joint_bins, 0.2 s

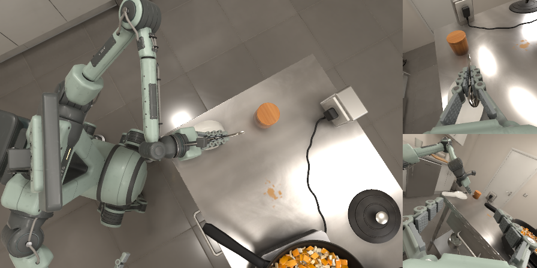R joints 42 50 3 115 -55 74 -40, 456 -159 1098, 18 98 -12, 95 -14 27, 116. L joints -43 139 64 125 -109 94 108, 557 223 989, 69 42 -59, 53 -85 1, 5. Torso joints 236. Camera 524 80 1866, -4 15 -99, 96 27 1

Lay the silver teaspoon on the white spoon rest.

128 128 128 128 128 128 128 255 131 122 127 155 122 130 142 0 128
